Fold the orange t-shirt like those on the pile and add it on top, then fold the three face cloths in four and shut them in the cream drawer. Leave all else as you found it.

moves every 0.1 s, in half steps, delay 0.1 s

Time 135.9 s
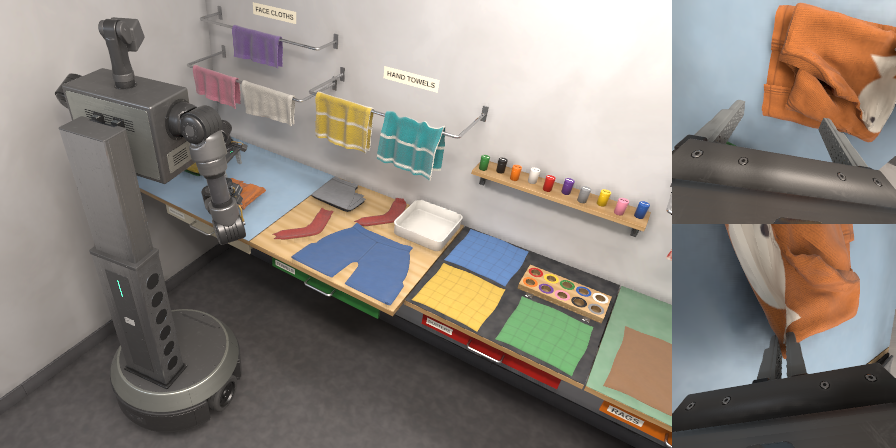C536 R405826721519581555538442572008e414778619 L394807762510598518455521413100e324762719

L516510485500500500460e513484517
L537528461498500502460
L555538447495500503460
L561544440495500503460e540468513
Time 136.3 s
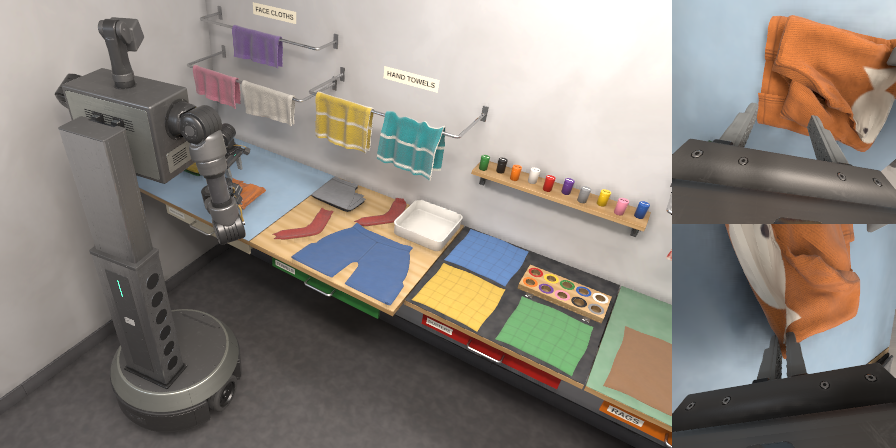C536 R405826721519581555538442573008e414778619 L398810758509598518455520413060e326759723

L547538455496500501460e534470514
L524534477498500500471e518482512
L505530495
L498528500
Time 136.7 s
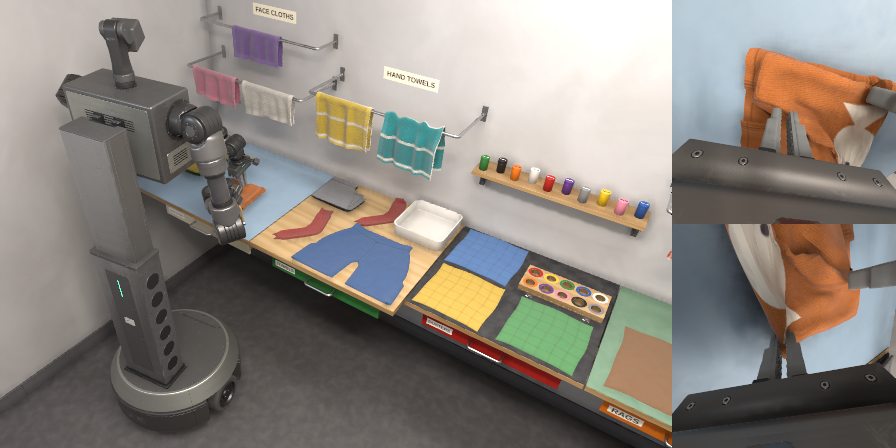C536 R405826721519581555538442572008e414778619 L406818750508598516454517413009e332754725

L498528500
L500528500
L494520507
L486508517
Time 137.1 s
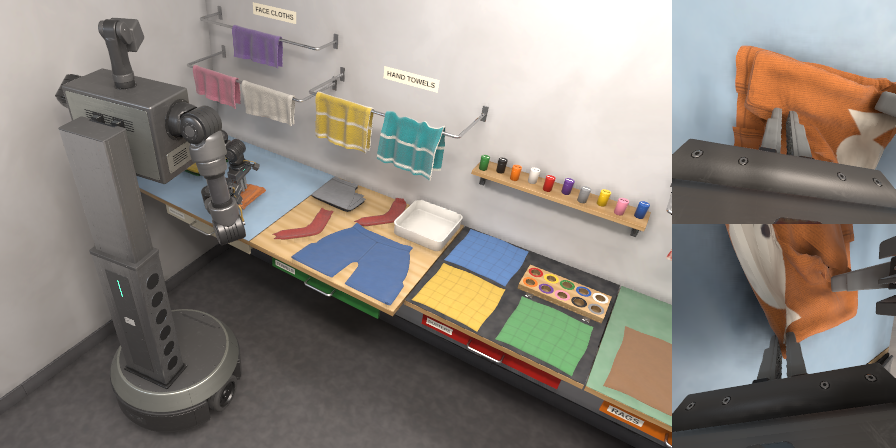C536 R405826721519581555538442572008e414778619 L406824750508598516454517413009e332753726

L479502522
L476500523
L478500524
L478500524
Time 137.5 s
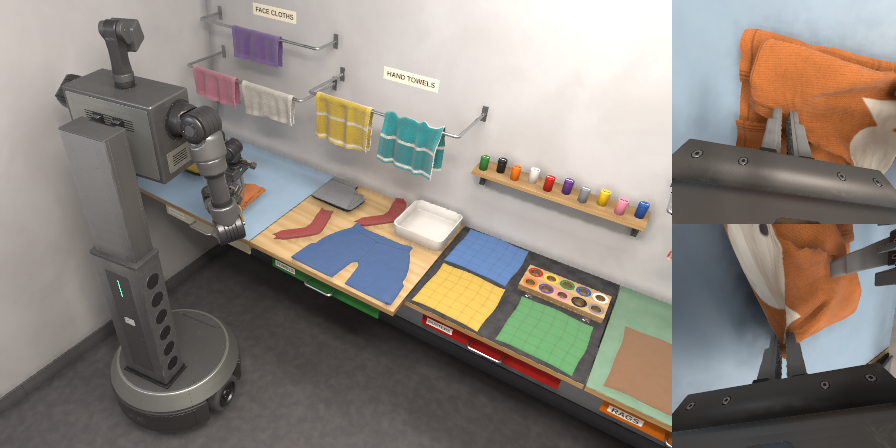C536 R405826721519581555538442572008e414778619 L402824755508598516454518413009e329754728

L480498524
L478498526
L478498526
L478500524
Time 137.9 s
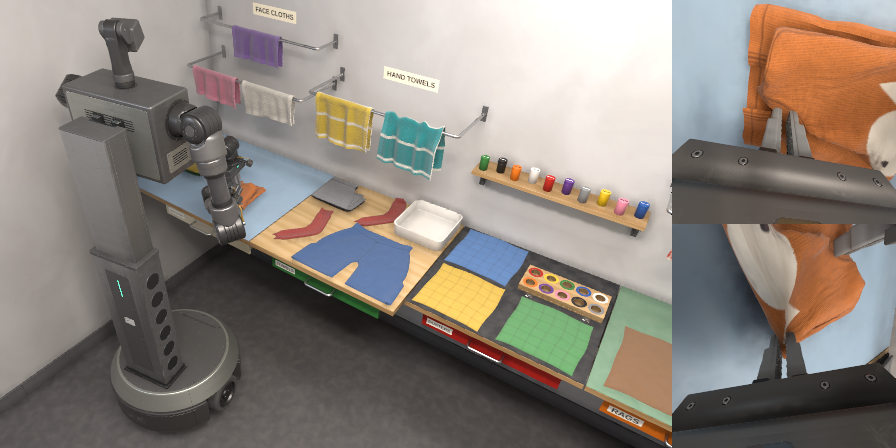C536 R405826721519581555538442572008e414778619 L398824760508598516454518413009e326755730

L480500524
L482500525
L484500525
L482500525
